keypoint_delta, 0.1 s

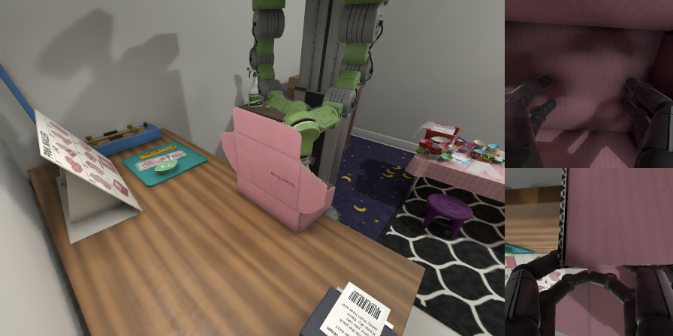R 22 429 690, -61 57 -56, 68 1 -73, 23, tips 18 -21 144, 18 18 142, -18 6 138, -18 -6 138. L 128 490 564, -1 100 0, 70 0 -72, 92, tips 18 54 147, 18 -54 146, -18 -54 146, -18 55 146. Base. Camera 1287, 0 54 84, 100 1 0

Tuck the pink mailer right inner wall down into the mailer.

R501503498513500487481501521t500522493i500484496m500488497r500511497 L500510500491499512512500490t500500500i500507501m500500500r500499501 B500500500
